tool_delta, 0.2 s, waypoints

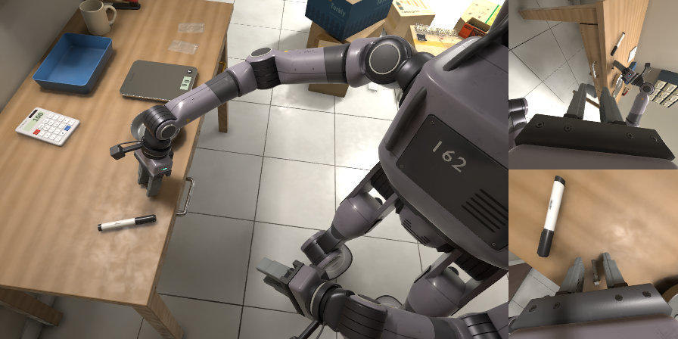R -236 780 472, -28 93 -21, -62 -1 78, 36. L 63 671 215, -62 58 53, -44 -81 38, 28. Camera 798, 4 83 56, 100 -5 0

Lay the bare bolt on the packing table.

R511501460 L500500500
